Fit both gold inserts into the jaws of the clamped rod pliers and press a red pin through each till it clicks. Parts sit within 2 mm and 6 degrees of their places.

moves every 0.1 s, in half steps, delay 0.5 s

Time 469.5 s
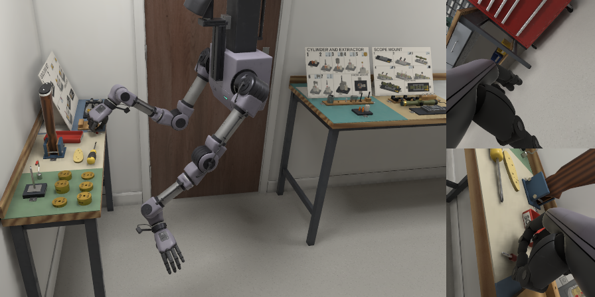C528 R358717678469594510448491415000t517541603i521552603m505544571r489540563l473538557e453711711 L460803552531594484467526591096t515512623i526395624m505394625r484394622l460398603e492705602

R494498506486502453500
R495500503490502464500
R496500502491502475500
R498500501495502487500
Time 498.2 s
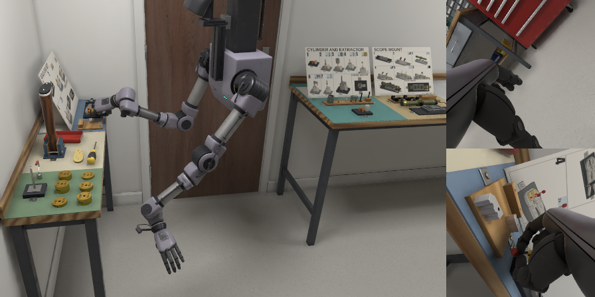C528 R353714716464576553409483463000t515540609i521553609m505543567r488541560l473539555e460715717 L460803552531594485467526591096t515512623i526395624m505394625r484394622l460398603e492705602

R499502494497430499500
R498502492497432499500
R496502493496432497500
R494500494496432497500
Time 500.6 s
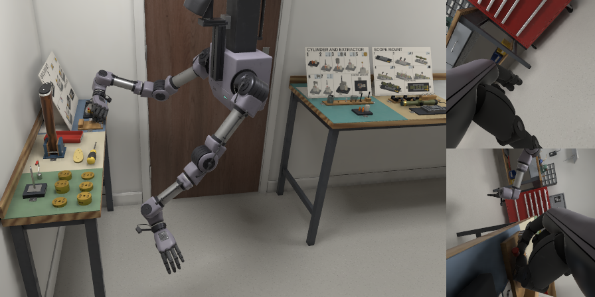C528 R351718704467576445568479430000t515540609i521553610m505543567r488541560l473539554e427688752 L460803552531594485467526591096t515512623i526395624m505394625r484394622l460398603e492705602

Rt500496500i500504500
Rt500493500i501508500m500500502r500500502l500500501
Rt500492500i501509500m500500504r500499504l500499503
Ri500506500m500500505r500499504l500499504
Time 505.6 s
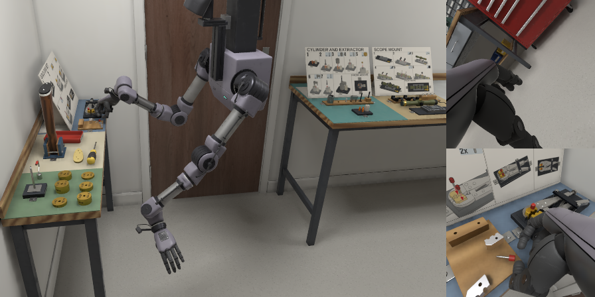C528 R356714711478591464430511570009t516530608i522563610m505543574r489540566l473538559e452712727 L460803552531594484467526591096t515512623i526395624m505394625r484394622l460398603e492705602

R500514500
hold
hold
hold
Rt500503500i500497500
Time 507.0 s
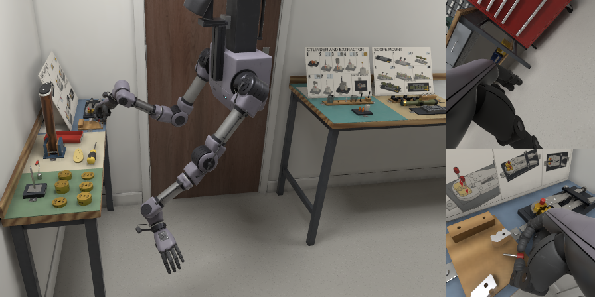C528 R353719709479591464428511568002t516534608i522558609m505543574r489540566l473538559e452713726 L460803552531594484467526591096t515512623i526395624m505394625r484394622l460398603e492705602

hold
Rm500500497r500500497l500500497
Rm500500497r500500497
hold
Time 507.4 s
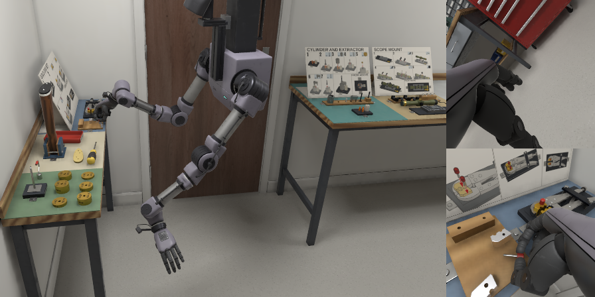C528 R353719709479591464428511568000t516535608i522556609m505543574r489540566l473538559e452713726 L460803552531594484467526591096t515512623i526395624m505394625r484394622l460398603e492705602

Rm500500497r500501498l500501498
R500496500500496500500
R498482501504492498500
R494476506512482496500i500498500m500501499r500501499l500501499
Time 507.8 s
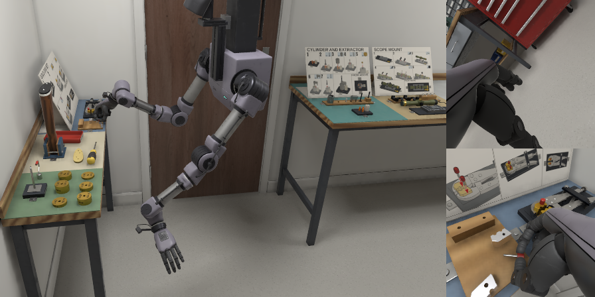C528 R353719709479591464428511568000t516535608i522555609m505543571r489540563l473538557e452713726 L460803552531594484467526591096t515512623i526395624m505394625r484394622l460398603e492705602

R489478508519470492500
R485486510525458491500m500500501
R483486511529450491500i500498499r500500501l500499501
R486486512533448494500t501503499
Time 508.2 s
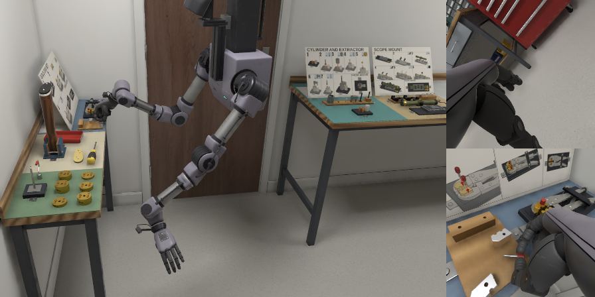C528 R353719709480591464427511567000t515535608i522555609m505543567r489541560l473539554e452713727 L460803552531594484467526591096t515512623i526395624m505394625r484394622l460398603e492705602

R486486512535448497500
R488488511535448502500
R488488511536448504500
R488488511535448506500t500503499i500497499
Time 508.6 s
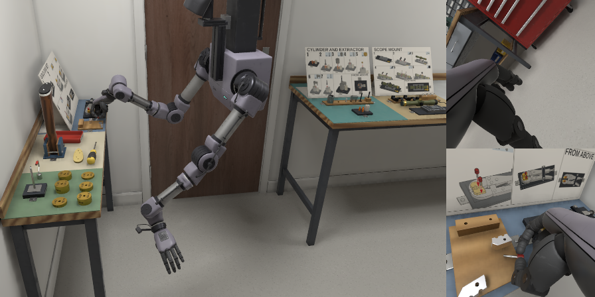C528 R352715711492596474413506549000t515535608i522554610m505544567r488541559l472539554e447710728 L460803552531594485467526591096t515512623i526395624m505394625r484394622l460398603e492705602

R490490512535448511500m500500499r500500499l500501499
R491490514533448514500i500496498
R493490513532448517500t501504499
R492490515531450520500
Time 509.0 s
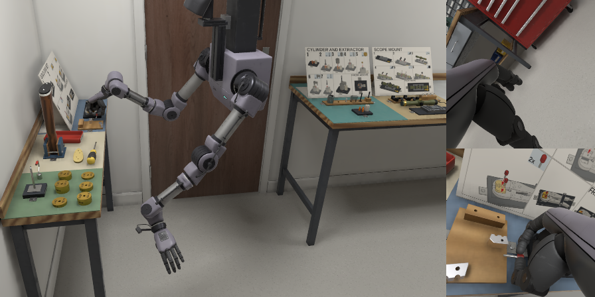C528 R349713715499600498401500514000t516535608i522554610m505544568r488541560l473538555e442706729 L460803552531594484467526591096t515512623i526395624m505394625r484394622l460398603e492705602

R492490515528448523500
R493490517526448527500
R494492519523448531500
R495492521520450533500
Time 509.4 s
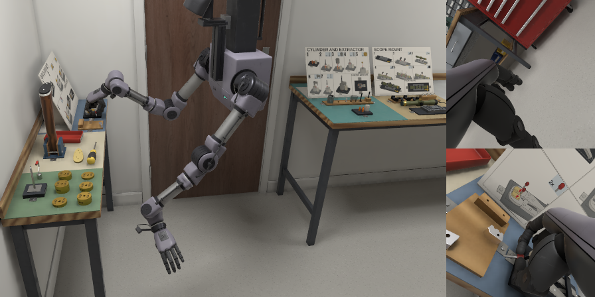C528 R347710718488597520403493477000t515535608i521554610m505544567r488541560l473539554e442706731 L460803552531594485467526591096t515512623i526395624m505394625r484394622l460398603e492705602

R493492522518450534500
R492492523514450535500
R492492523509448538500
R493492524505450538500
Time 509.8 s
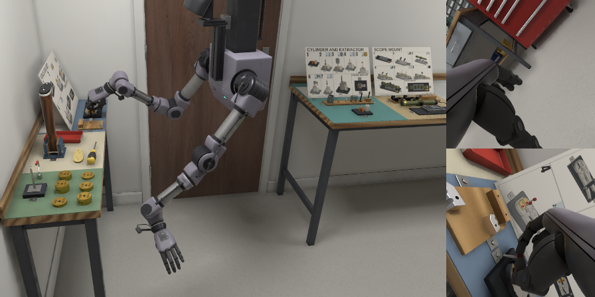C528 R344708722462587530420486441000t516535609i521554610m505544567r488541559l473539554e446708740 L460803552531594485467526591096t515512623i526395624m505394625r484394622l460398603e492705602

R491492525500450538500
R490494524497454533500
R491494521494464528500
R492496518493472522500
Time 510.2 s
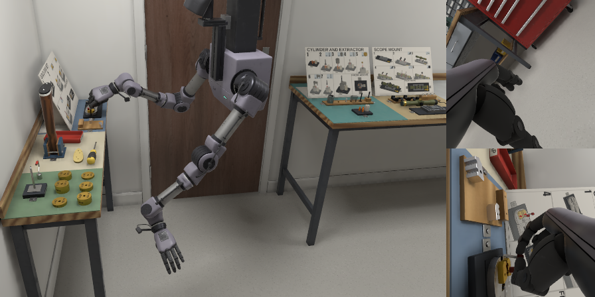C528 R341705725433571522451479415000t516535609i521554610m505544567r488541559l473539554e453707760 L460803552531594485467526591096t515512623i526395624m505394625r484394622l460398603e492705602

R495506512496482514500
R498514508498490508500t500503499i500497499
R499514503
R500506500500498500500t500503498m500500501r500500501l500499501
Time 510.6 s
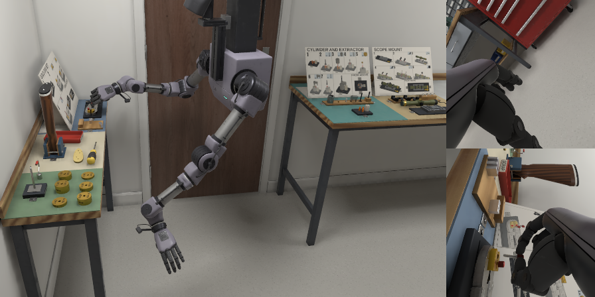C528 R339703729414551496488473404000t516535609i521554610m505544567r488541559l473539554e457695782 L460803552531594485467526591096t515512623i526395624m505394625r484394622l460398603e492705602

R500500500500498500500
hold
hold
R504502498502500499500
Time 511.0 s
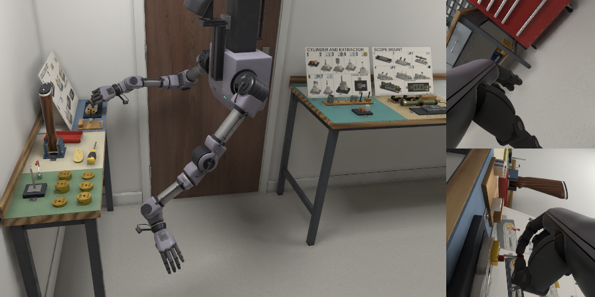C528 R338704731410542486501470405000t515535609i521554610m505544567r488541559l473539554e456686790 L460803552531594485467526591096t515512623i526395624m505394625r484394622l460398603e492705602

R505504497503500501500
R505506497
R503506501
R500504500
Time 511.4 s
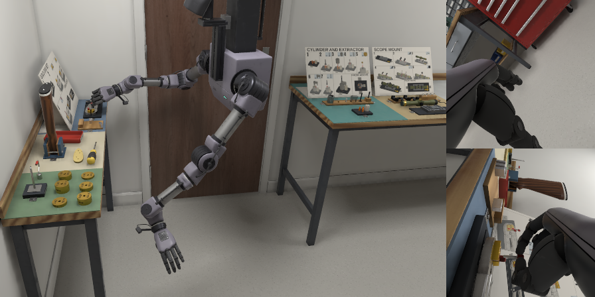C528 R338704731410542485502470405000t515535608i521554610m505544568r488541560l473538555e455685790 L460803552531594485467526591096t515512623i526395624m505394625r484394622l460398603e492705602

R500504500
R500504500
R500506500
hold
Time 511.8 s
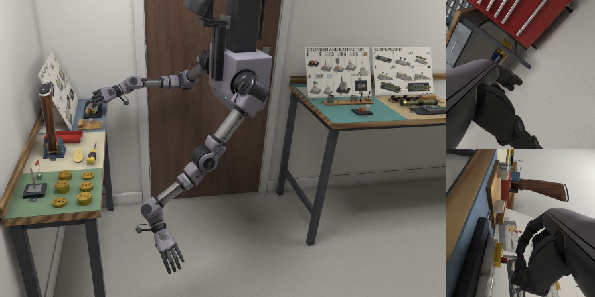C528 R339705731410542485502471404000t515535608i521554610m505544568r488541560l473538555e456686790 L460803552531594485467526591096t515512623i526395624m505394625r484394622l460398603e492705602

hold
hold
R500502500t501504498i500496497
R500504500t501505498m500500498r500500498l500501499
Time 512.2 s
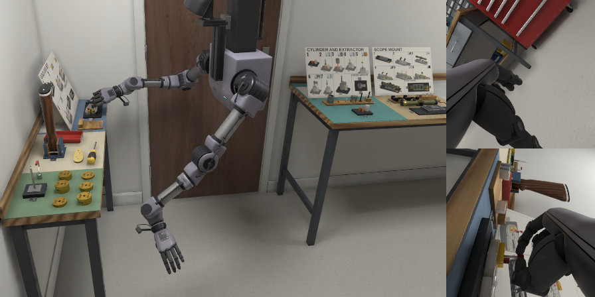C528 R339706731410542485502471404000t515535608i521554610m505544568r488541560l473538555e456686790 L460803552531594484467526591096t515512623i526395624m505394625r484394622l460398603e492705602

R500506500i499495497r500501498l500501498
R500508500m500500497r500501497
R500508500m500501498l500501498
R500510500
R502510499t502506498i499494497m500501499r500500499
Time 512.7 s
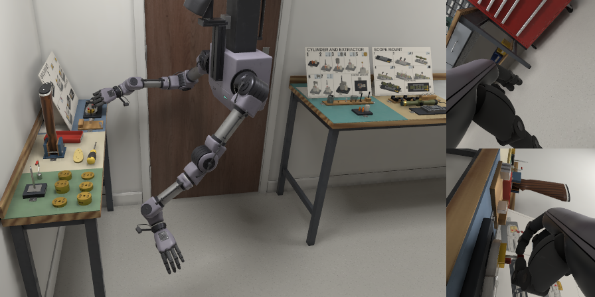C528 R339707731410542485502471404000t515535608i521554610m505544568r488541560l473538555e456686790 L460803552531594485467526591096t515512623i526395624m505394625r484394622l460398603e492705602

R502510499t502507497i499493496m500500499l500500499
R502510499t503508496i500492495
R503510501t503509496i499491494m500500499r500501499
Rt503510496i499490494
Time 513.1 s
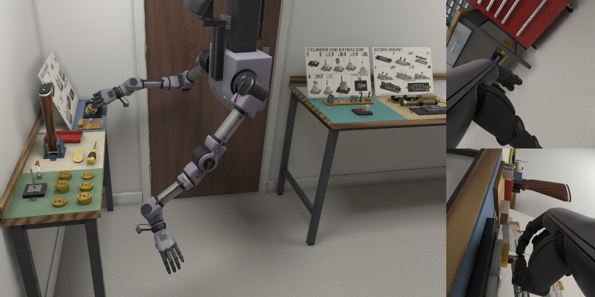C528 R339708731410542485502471404000t515535608i521554610m505544565r488542557l472539553e456687789 L460803552531594485467526591096t515512623i526395624m505394625r484394622l460398603e492705602

Rt503511495
R500502500
Ri499489493
Rt502508497i499492495
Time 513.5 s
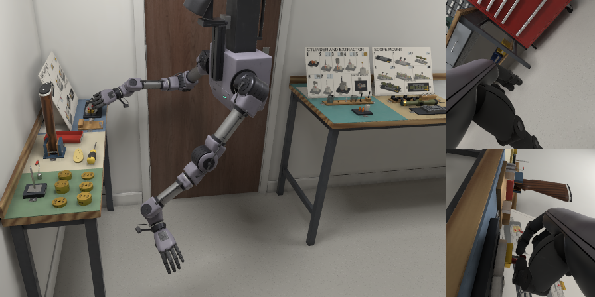C528 R338709731410542485502471404000t514536608i521554610m505545564r488542557l472540551e456688789 L460803552531594485467526591096t515512623i526395624m505394625r484394622l460398603e492705602

Rt501503499i500497499
Rt500499500i500501500
hold
Rt500498500i500501500
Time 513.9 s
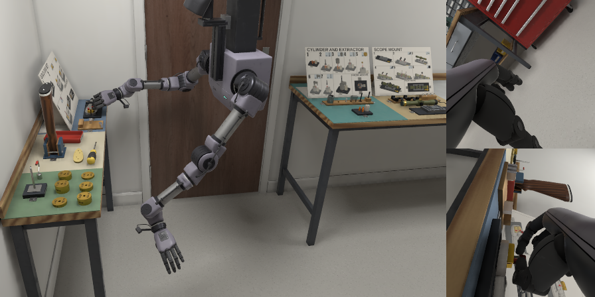C528 R339710731410542485502471404000t514536608i521554610m505545563r488543556l472540551e457688789 L460803552531594485467526591096t515512623i526395624m505394625r484394622l460398603e492705602

Rt500498500i500502500
Rt500496500i500503500
Rt501494500i501508500m500499503r500499503l500499502
Rm500499507r500497506l500499504
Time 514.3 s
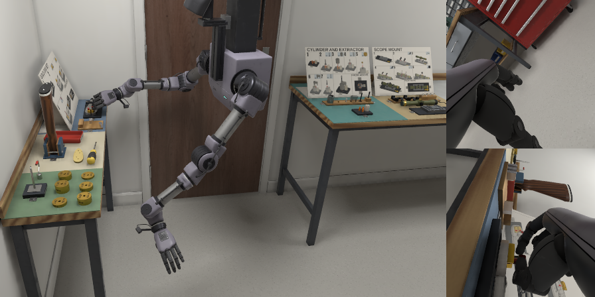C528 R339710731410542485502471404000t514536608i522554610m505545563r488543556l472540551e457688789 L460803552531594485467526591096t515512623i526395624m505394625r484394622l460398603e492705602

Rt501498500m500498507r500497507l500499504
Rm500500506r500498506l500499505
Ri500500499m500500505r500500504l500499504
Rr500500503l500499504
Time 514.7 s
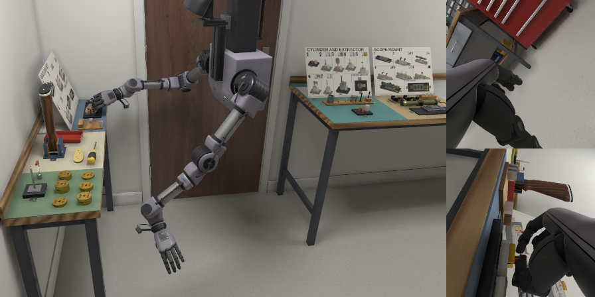C528 R339710731410542485502471404003t514533608i522557610m505545563r488543556l472540551e457688789 L460803552531594485467526591096t515512623i526395624m505394625r484394622l460398603e492705602

hold
R500498500
R499484498504500498500
R499470494506498494500
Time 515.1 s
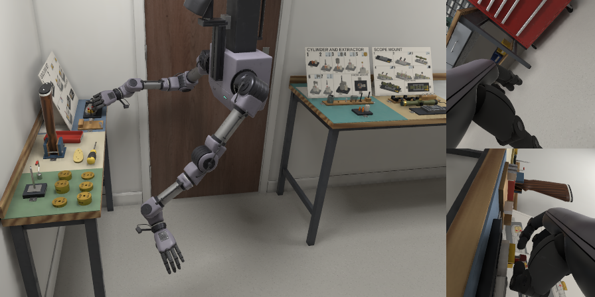C528 R339710731410542485502471404009t515529608i522563610m505543571r489540563l473538556e457688789 L460803552531594485467526591096t515512623i526395624m505394625r484394622l460398603e492705602

R497472486513494486500
R496486480521492480500
R496494480519494481500
R496498484515496485500
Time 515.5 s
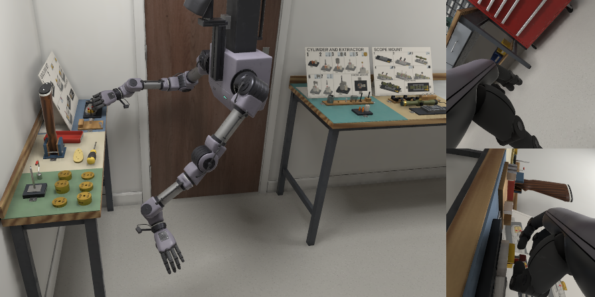C528 R339709731410542485502471404009t515530608i522563609m505543574r489540566l473538560e457688789 L460803552531594485467526591096t515512623i526395624m505394625r484394622l460398603e492705602

hold
R499500498503500496500
hold
hold
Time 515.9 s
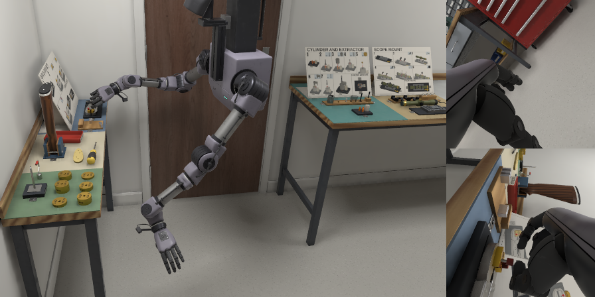C528 R338705728416552487504481402009t515530608i522563609m505543574r489540566l473538560e453688786 L460803552531594485467526591096t515512623i526395624m505394625r484394622l460398603e492705602

hold
hold
R502500499
R504500498
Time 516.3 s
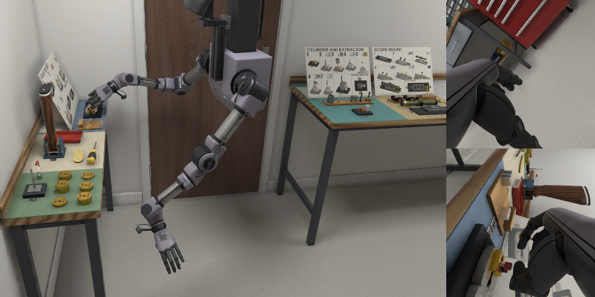C528 R338705726419558489504486401009t515530608i522563609m505543574r489540566l473538560e450690782 L460803552531594485467526591096t515512623i526395624m505394625r484394622l460398603e492705602

R504504498
R502506499
R502510499
R503510501
R503512501
R503512501500500500500
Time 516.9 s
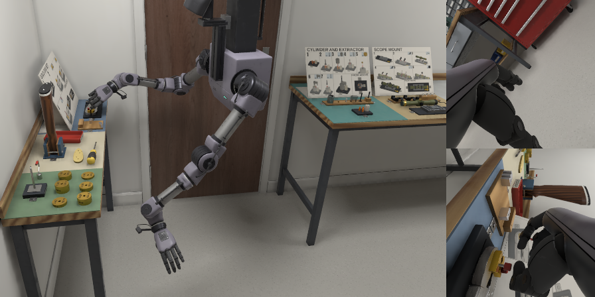C528 R338705726419558489504486401009t515530608i522563609m505543574r489540566l473538560e450690782 L460803552531594485467526591096t515512623i526395624m505394625r484394622l460398603e492705602

R503512501t502499501
R504514500
R504514500
R504516500t504498502
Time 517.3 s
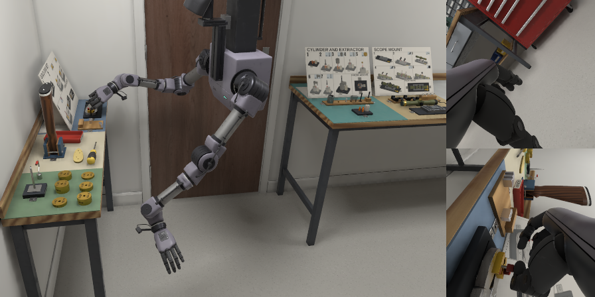C528 R339707726419557489504486401008t514530608i522563609m505543574r489540566l473538560e451691782 L460803552531594485467526591096t515512623i526395624m505394625r484394622l460398603e492705602

R504516500t505498502
R504516500t506497502
hold
Rt507497502
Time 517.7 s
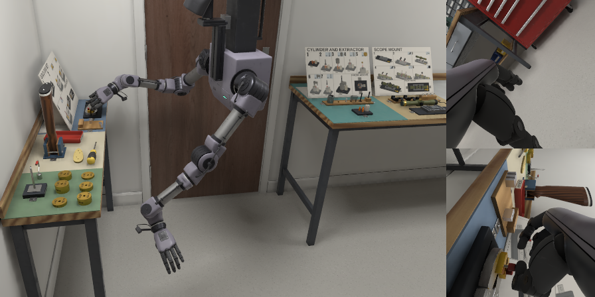C528 R339708726418557489504486401007t513531607i522563609m505543574r489540566l473538560e452691782 L459803552531594485467526591096t515512623i526395624m505394625r484394622l460398603e492705602

Rt507497502
hold
R503510501t506497502
R501504502
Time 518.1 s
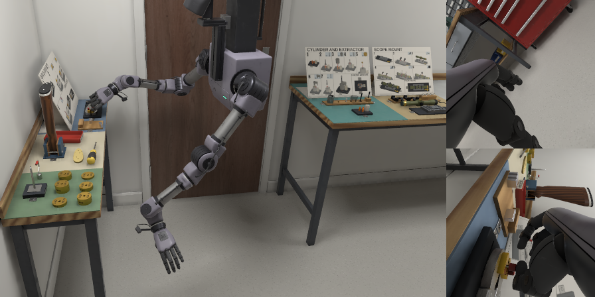C528 R339708726418557489504486401007t513531607i522563609m505543574r489540566l473538560e452692782 L459803552531594485467526591096t515512623i526395624m505394625r484394622l460398603e492705602

R497496504t506497502
R495494512495504498500t505497502
R495496521489506497500
R495504525487508498500t501498501
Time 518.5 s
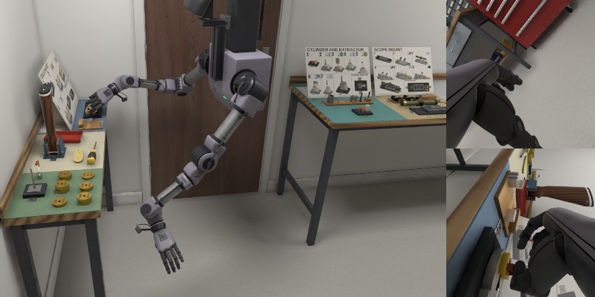C528 R339708726418557489504486401008t515530608i522563609m505543574r489540566l473538560e452692782 L459803552531594485467526591096t515512623i526395624m505394625r484394622l460398603e492705602

R496512522488508499500t500498501
R498518513493506499500t497500499
R500520504t496502499
R500514500t496502499
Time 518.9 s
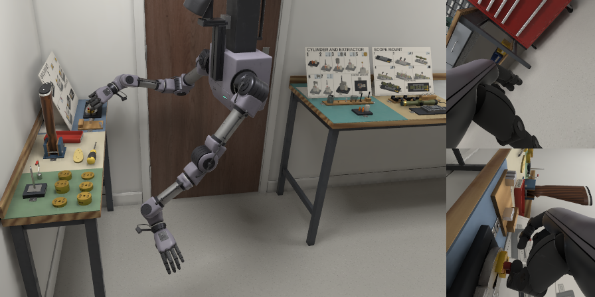C528 R338707727419557489503485401009t520529609i522563609m505543574r489540566l473538560e451691782 L460803552531594484467526591096t515512623i526395624m505394625r484394622l460398603e492705602

hold
hold
hold
Rt500501500i500499501
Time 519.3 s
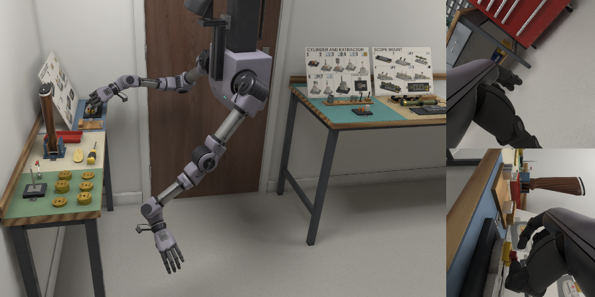C528 R337709731419557489498477403011t520528610i522563609m505543574r489540566l473538560e453689785 L460803552531594485467526591096t515512623i526395624m505394625r484394622l460398603e492705602

Rt500504500i500496501
Ri500495500
Rt500504500i500495500
Rt500503499i500499499
Rt500499499i500499499
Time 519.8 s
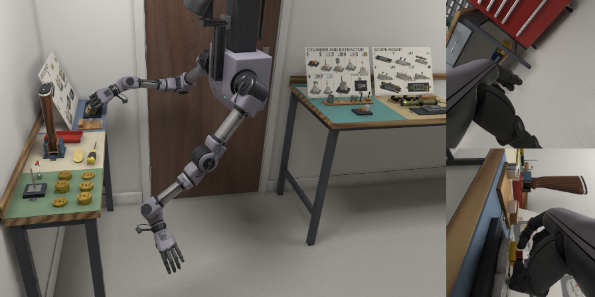C528 R337711731419557489497477403009t516530609i522563609m505543574r489540566l473538560e453690784 L460803552531594485467526591096t515512623i526395624m505394625r484394622l460398603e492705602

Rt501501498i500496498m500500499r500500499l500500499
Rt501501498i500495497m500500497r500500497l500500497
Rt500503499i499494498
Rm500500497r500500497
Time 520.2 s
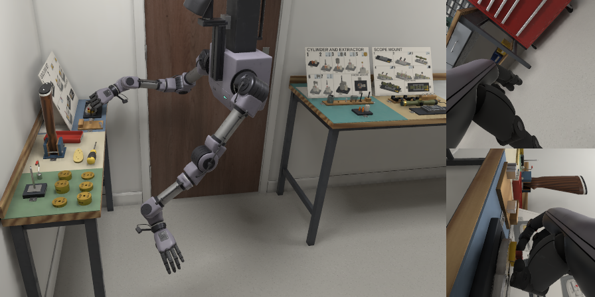C528 R337711731419557489497477403003t515534609i522560610m505543574r489540566l473538560e453690784 L460803552531594484467526591096t515512623i526395624m505394625r484394622l460398603e492705602

Ri500495498m500500497r500500497l500500498
Rm500500497l500500498
Rm500500497r500500497l500500498
Rm500500497r500501497l500500498
Rm500500497l500501498
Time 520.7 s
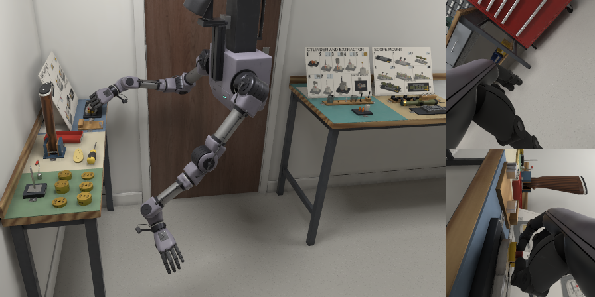C528 R337711730419557489497477403002t516535607i522559610m505543571r489540563l473538557e453690784 L459803552531594484467526591096t515512623i526395624m505394625r484394622l460398603e492705602

Rm500501498
Rm500501498r500501499l500501499
Rm500501499l500501499
hold
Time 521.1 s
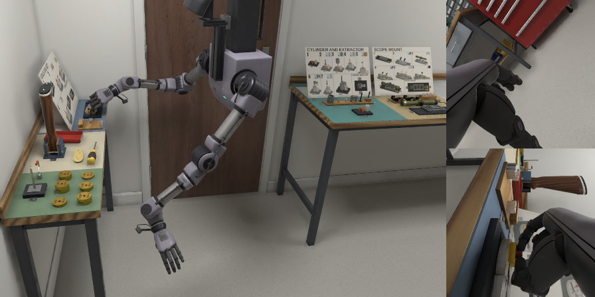C528 R337711731419557489497477403001t516535607i522559610m505543567r489540560l473538555e453690784 L460803552531594484467526591096t515512623i526395624m505394625r484394622l460398603e492705602

hold
hold
R501500502t501501499
R501498502
R501496502
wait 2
R501498502t500502500i500497499
Rm500500501r500500501
Rm500500502l500500501
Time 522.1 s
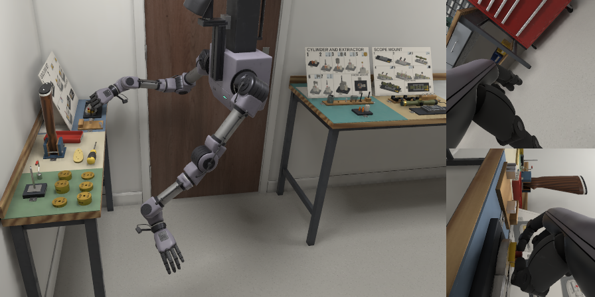C528 R337711731419557489497477403002t516535607i522559610m505545564r488542557l472539552e453690784 L460803552531594484467526591096t515512623i526395624m505394625r484394622l460398603e492705602

Rr500500502
Rt500501500m500499502l500500502
Rr500499502
R501498502l500499501
Rm500500501
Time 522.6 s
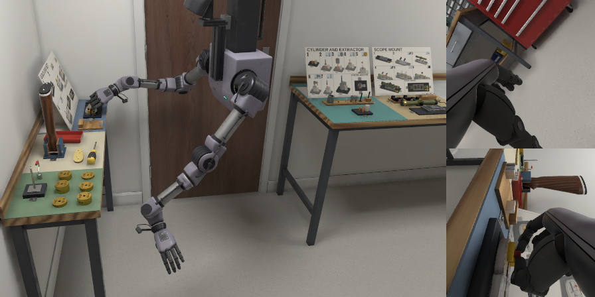C528 R337710731419557489497477403000t516535607i522556610m505545565r488542558l472539552e453690784 L460803552531594484467526591096t515512623i526395624m505394625r484394622l460398603e492705602

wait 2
Ri500499499
Rt500499500i500499500
Ri500501500m500500499
hold
Rt500498500i500501500
Ri500501500
Rt500495500i500505499m500500501
Rt500496500i501506499m500500504r500499503l500500502
Ri501504500m500500505r500499504l500499504
Ri500501500m500500505r500500504
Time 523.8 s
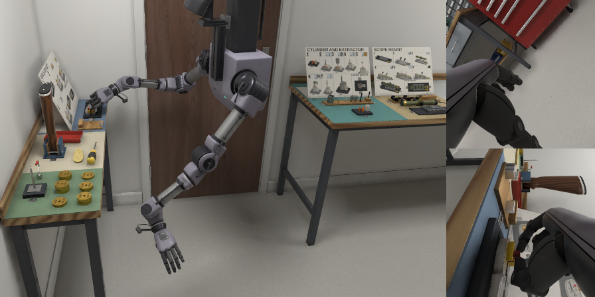C528 R337710731419557489497477403002t516534608i522558610m505544567r489541560l473538554e453689785 L460803552531594484467526591096t515512623i526395624m505394625r484394622l460398603e492705602

R500490500r500500503l500500503
R503472501501500497500m500500502
R513450507502498492500l500500501
R525432514505496484500m500500501
R535426520506496477500
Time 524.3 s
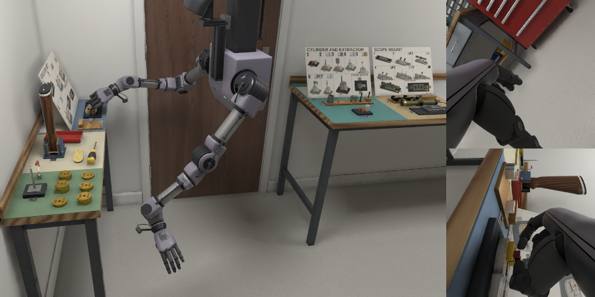C528 R337710731419557489497477403009t516530608i522563610m505544570r489540563l473538556e453689785 L460803552531594485467526591096t515512623i526395624m505394625r484394622l460398603e492705602

R537430519506498477500
R533442514505498479500
R523456508503498485500
R514474506502498490500
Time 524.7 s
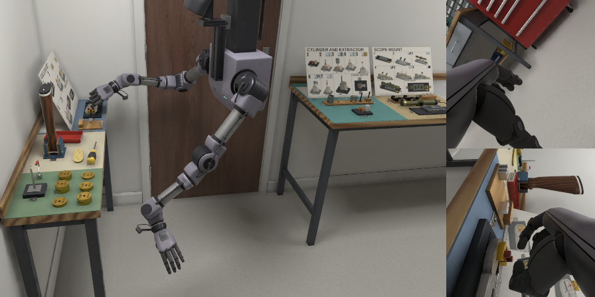C528 R338705731420559489497478402009t516529608i522563610m505544574r489540566l473538559e452686787 L460803552531594484467526591096t515512623i526395624m505394625r484394622l460398603e492705602

hold
hold
R500500500
hold
